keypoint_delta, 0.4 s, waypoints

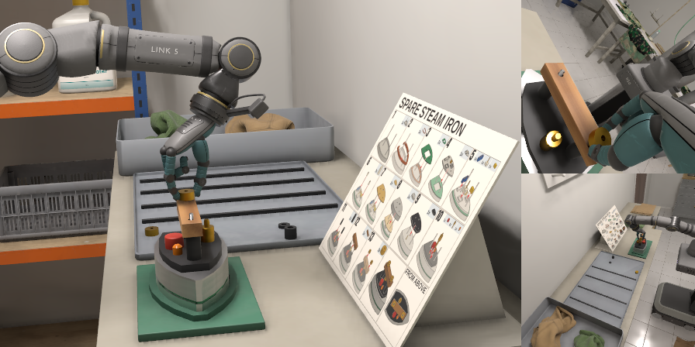R -125 316 1193, 0 100 0, -87 0 -49, 10, tips 14 24 104, 13 55 106, 6 38 53. Base. Camera 467, -1 24 97, 100 4 0

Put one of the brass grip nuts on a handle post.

R500499500502500507500500494t500499500i500502500m500500500 B500500500
